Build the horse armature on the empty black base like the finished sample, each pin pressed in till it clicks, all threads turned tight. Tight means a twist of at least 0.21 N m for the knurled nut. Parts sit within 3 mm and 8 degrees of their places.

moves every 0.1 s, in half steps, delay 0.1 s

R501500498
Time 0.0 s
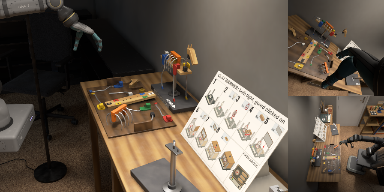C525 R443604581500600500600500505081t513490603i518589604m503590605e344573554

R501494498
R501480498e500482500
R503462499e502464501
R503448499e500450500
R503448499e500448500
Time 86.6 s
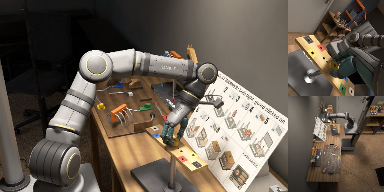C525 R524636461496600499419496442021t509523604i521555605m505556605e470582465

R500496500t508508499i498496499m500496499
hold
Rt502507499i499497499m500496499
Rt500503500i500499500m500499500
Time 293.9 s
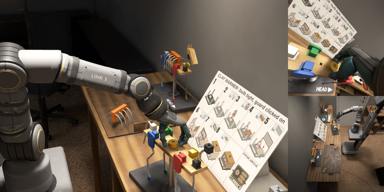C525 R523635459500600501599500512037t508515604i520563605m505564606e427565427

hold
Rt502500500
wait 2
R502498501t501500500
R502492501
R502484501
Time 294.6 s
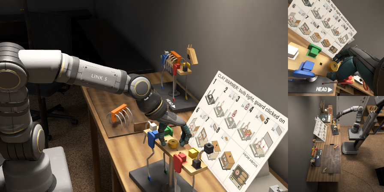C525 R523635459500600501599500512041t512513604i520566605m505566605e427565427

R501472498
R501464498
R500466500
R502474501
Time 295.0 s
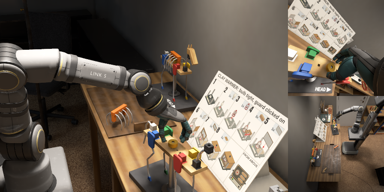C525 R523631459500600501599500512041t513513604i520566605m505566605e426565426

R502484501
hold
hold
hold
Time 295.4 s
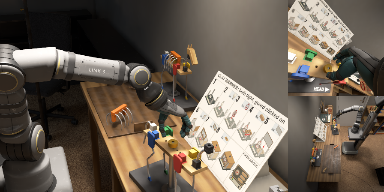C525 R523628459500600501599500512041t513513604i520566605m505566605e425566426

R495498509499502497500i500499500m500499500
R489498519498504495500t500508499i499496499m500496499
R476494538495508490500t500502500i500498500m500498500e474492518
R465494551492512487500t501510499i499495500m500495499e468492518
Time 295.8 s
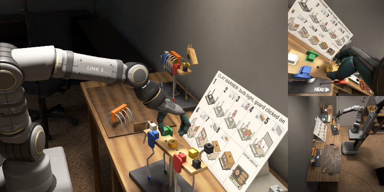C525 R522627460502600500599498511035t513516604i520564605m505564605e424565426

R457492561492514482500t500498500i500501500m500501500
R456492563493516483500
R465492551495512485500
R476494538497508490500
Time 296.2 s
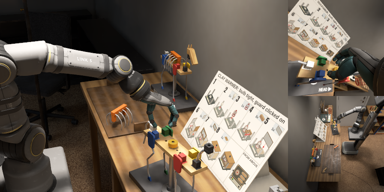C525 R514626470512599495599488502035t513516604i520564605m505563605e418564430

R489496519498504495500
hold
hold
hold
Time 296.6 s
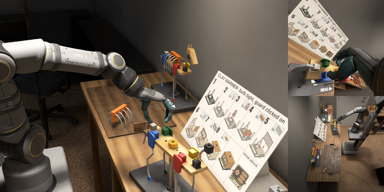C525 R512625474515599493599485500037t513515604i520564605m505564605e417564431

hold
B501505500
B503514500
B505526500
B507536500
B509545501
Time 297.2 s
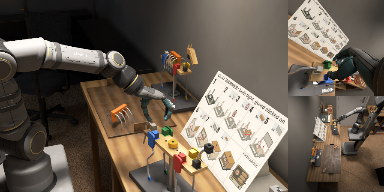C525 R511625478515599493599485500037t513515604i520564605m505564605e416564436

B511553501
R501500503 B512559500
B513565500
B514568501
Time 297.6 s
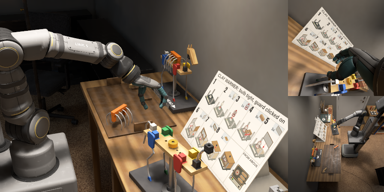C525 R508625500515599493599485500037t513515604i520564605m505564605e413564457

B515570501
B515570500
B514569500
B513566501
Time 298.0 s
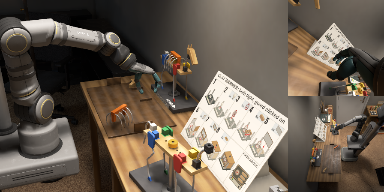C525 R504625533515599493599485500037t513515604i520564605m505564605e408564493

B512560501
B511553500
B509546500
B507537500
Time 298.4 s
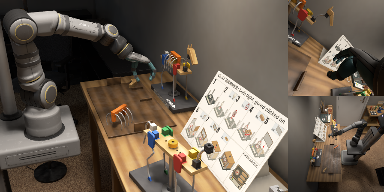C525 R500625555515599493599485500037t513515604i520564605m505564605e406564511

B505527500
B504516500
hold
hold
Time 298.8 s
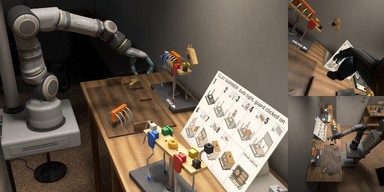C525 R499625567515599493599485500037t513515604i520564605m505564605e404564523

hold
hold
hold
hold
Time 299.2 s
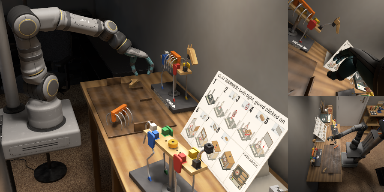C525 R499625567515599493599485500037t513515604i520564605m505564605e404564524

hold
R499502508
R494504521501502498500
R489510543501504496500
R482516562501506492500
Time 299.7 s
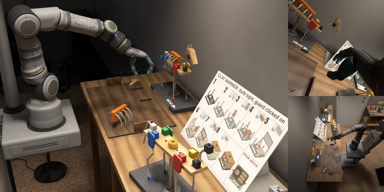C525 R498625568515599493599485500037t513515604i520564605m505564605e404563524

R473520586502508490500
R468526605502508488500
R466530617504510489500
R467534622505510491500
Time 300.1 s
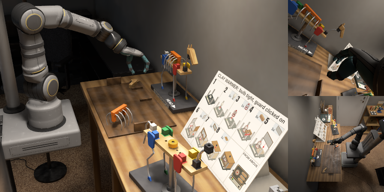C525 R494629582520598493598480496037t513515604i520564605m505564605e406562532

R469536621506510494500
R471538621508510496500
R476542619511508500500
R481546618512508502500
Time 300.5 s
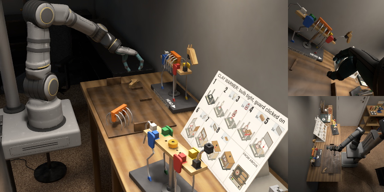C525 R489635603524597494596475489037t513515604i520564605m505564605e411562548

R486550616513510505500
R488554617514512507500e516542604
R491556614514512509500e516552602
R495558613515514512500
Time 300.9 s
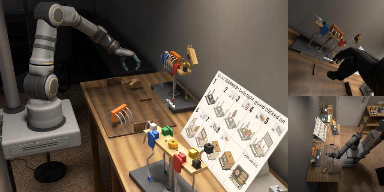C525 R485643624521598499596479481037t513515604i520564605m505564605e414568566

R500560611514516514500
R503564610515518516500
R504566606514516516500
R503566599514516514500
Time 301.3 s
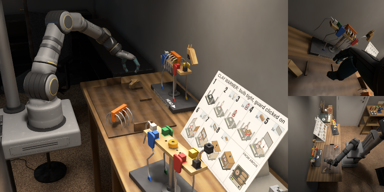C525 R484654645514599506595488470037t513515604i520564605m505564605e418580583

R504566582513514511500
R503564563511510510500
R505556540506506506500
R502546524505504504500
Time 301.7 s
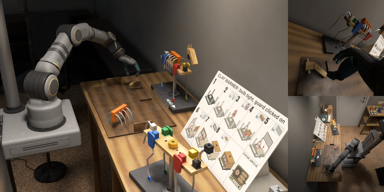C525 R484666660507599511592498461037t513515604i520564605m505564605e424597595

R502534511
R501522503
hold
R501504498
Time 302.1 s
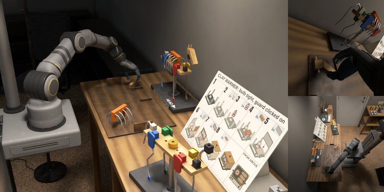C525 R484673664505599513591500459037t513515604i520564605m505564605e426604597

R501500498
hold
hold
hold
hold
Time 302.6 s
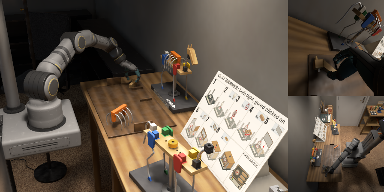C525 R484674664506599513591500459037t513515604i520564605m505564605e425604597

R501502498
R501506498
R501516498500498500500
R501522498
R501524496
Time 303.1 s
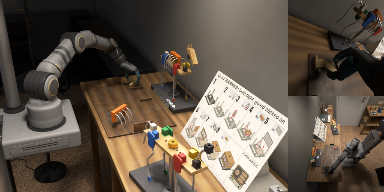C525 R484676664506599513592500460037t513515604i520564605m505564605e425604598

R501522496
R501518498
R501512498
R501506498
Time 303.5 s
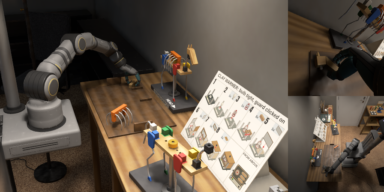C525 R484679664505599513592500460037t513515604i520564605m505564605e426606598

R501502498
hold
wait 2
Rt500504500i500496500m500496500
hold
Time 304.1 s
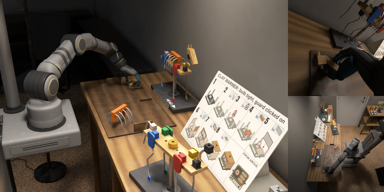C525 R484680664506599513592500460037t513515604i520564605m505564605e426606598

Rt500504500i500496500m500496500
Rt500503500i500496500m500496500
Rt500503500i500496500m500496500
Rt500503500i500496500m500496500
Rt500503500i500496500m500496500
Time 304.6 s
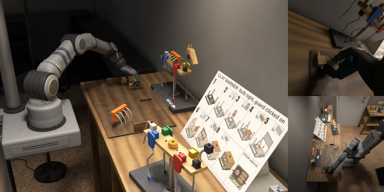C525 R484680664505599513592500460026t513520604i520558605m505558605e426606598

Rt500503500i500496500m500496500
Rt500503500i500496500m500496500
Rt500503500i500496500m500496500
Rt500501500i500496500m500496500
Ri500501500m501500500
